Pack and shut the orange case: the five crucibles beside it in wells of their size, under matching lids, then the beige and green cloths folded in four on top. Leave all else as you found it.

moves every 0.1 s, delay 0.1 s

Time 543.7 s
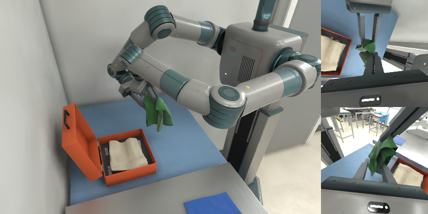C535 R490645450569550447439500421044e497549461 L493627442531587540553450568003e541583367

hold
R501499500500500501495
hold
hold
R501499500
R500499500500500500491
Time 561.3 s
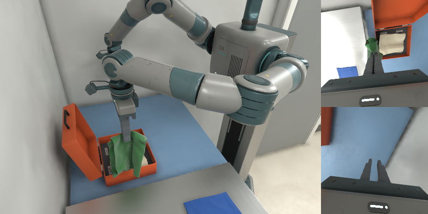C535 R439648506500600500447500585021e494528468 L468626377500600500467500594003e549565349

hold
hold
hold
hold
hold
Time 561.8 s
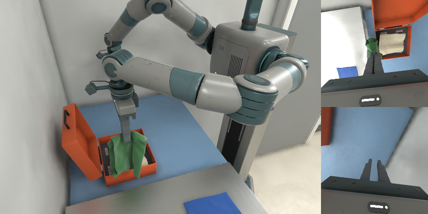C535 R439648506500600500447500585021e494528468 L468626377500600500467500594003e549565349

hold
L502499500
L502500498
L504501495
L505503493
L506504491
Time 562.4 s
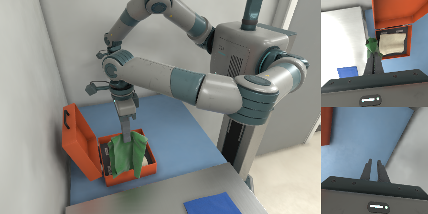C535 R439648506500600500447500585021e494528468 L469626377500600500467500594003e549565349

L507505490
L507505489
L506506490
L505508493
L504510495
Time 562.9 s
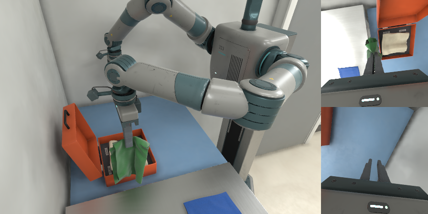C535 R439648506500600500447500585021e494528468 L471628373500600500466500594003e552567346

L503512497
L503513498
L502513501
L501511503
L499508508499500500500
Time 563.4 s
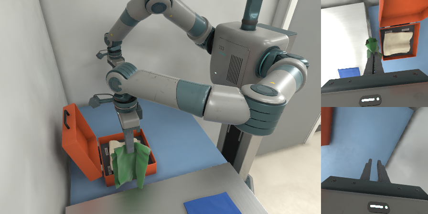C535 R439648506500600500447500585021e494528468 L472633371500600500467500594003e553570345

L497506512
L496504516498500499500
L495502519
L495501520
L495501521498500499500
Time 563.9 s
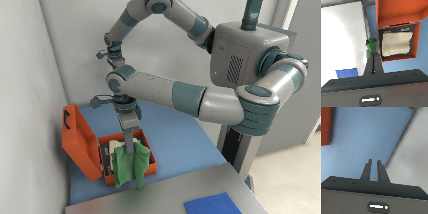C535 R439648506500600500447500585021e494528468 L470636375501600498467502594003e550571347

L495501521
L494502521497500499500
L494502521496499499500
L494503522495499499500
L494503522495500499500
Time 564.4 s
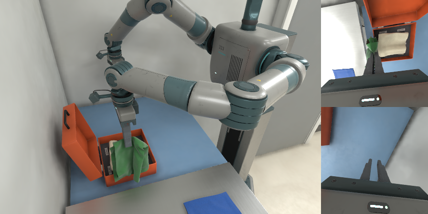C535 R439648506500600500447500585021e494528468 L468637383502600496467505594003e545570352

L494504522495500498500
L494505521495500498500
L494505521495500498500
L494506521495500499500
L495507521495500499500
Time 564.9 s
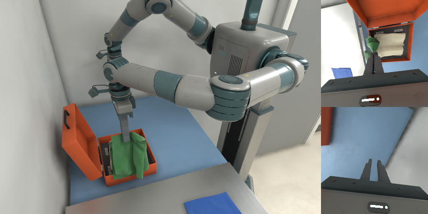C535 R439648506500600500447500585021e494528468 L465639391504599489467512593003e538570359

L495508520495500499500
L495509519495500498500
L495509519495500498500
L495510519495500498500
L495510519495500499500
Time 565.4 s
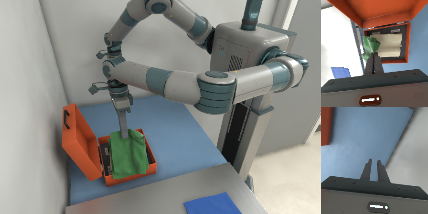C535 R439648506500600500447500585021e494528468 L463642398507598483467519592003e532571367

L495511518495500499500
L496511517495500499500
L496512517495500499500
L496512516495500499500
L496512516495500498500
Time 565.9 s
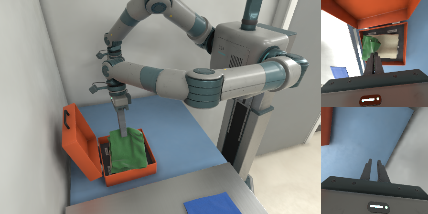C535 R439648506500600500447500585021e494528468 L461647405508597476467525591003e526573375

L496512515495500498500
L496513515495500498500
L496513515496500499500
L497513514496500499500
L497513513496500499500
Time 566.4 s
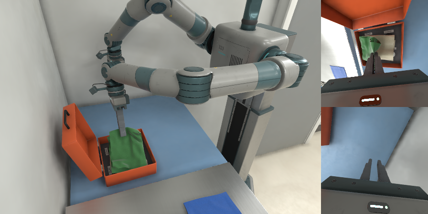C535 R439648506500600500447500585021e494528468 L459652411511595470468532589003e521576384

L497513512496500499500
L497513512496500499500
L498513512496500499500
L498513512496500499500
L498513511
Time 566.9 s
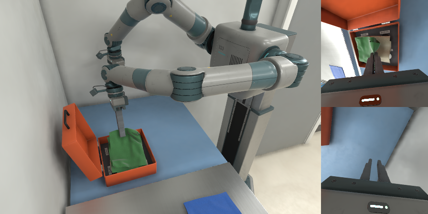C535 R439648506500600500447500585021e494528468 L457658416513593465469537587003e518579392

L498512510497500499500
L498512510497500499500
L498512509496500499500
L499512509496501499500
L499510508
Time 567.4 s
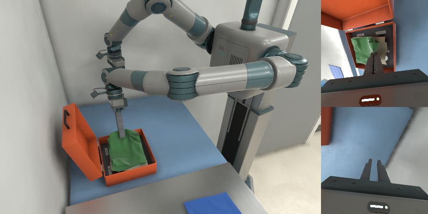C535 R439648506500600500447500585021e494528468 L456663420514591461469541586003e515583400

L499509507497500499500
L500508506
L500507504498500500500
L500505504
L500503502499500500500
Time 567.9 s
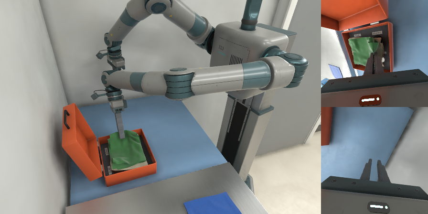C535 R439648506500600500447500585021e494528468 L455667423515589458470545584003e514586406

L501501501
hold
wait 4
L502499499
L503499499
hold
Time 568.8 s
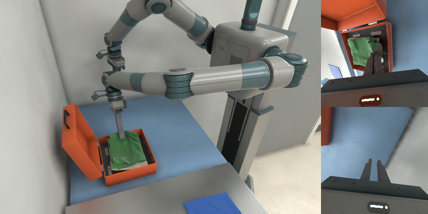C535 R439648506500600500447500585021e494528468 L454668424515589457470545584003e513587407

hold
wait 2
L501499500499500500500
L501499500498500499500
L501500500497500499500
L501500501497500499500
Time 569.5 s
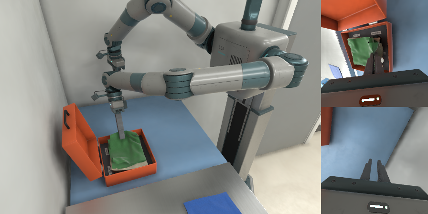C535 R439648506500600500447500585021e494528468 L455668423516589457470546584003e513587407

L502500501497500499500
L502500501497500499500
hold
hold
hold
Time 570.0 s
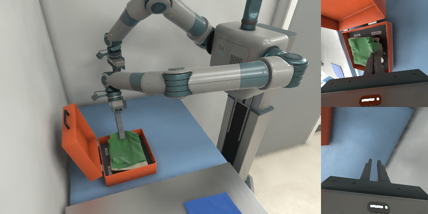C535 R439648506500600500447500585021e494528468 L455669424517587453471550582003e513588411

hold
L501499500500500500510
L501499500500500500504
L502499500500500500496
hold
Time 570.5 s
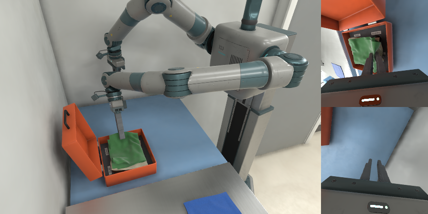C535 R439648506500600500447500585021e494528468 L454669424517587453471550582005e513588411

hold
hold
L501499499500500500504
hold
L501499500
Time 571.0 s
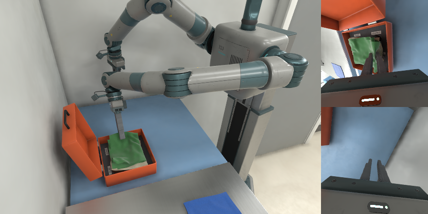C535 R439648506500600500447500585021e494528468 L454669424517587453471550582013e513588411

L501498501
L501498503
L501497504499500500500
L500496506
L500496506
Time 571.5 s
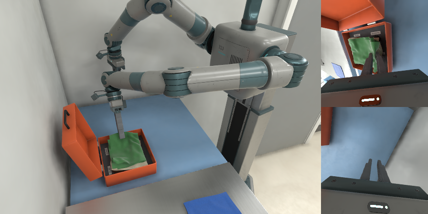C535 R439648506500600500447500585021e494528468 L454668425517586453471550581013e513588412

L499496506499500500500
L499496506
L499496507
L499497508
L499497508
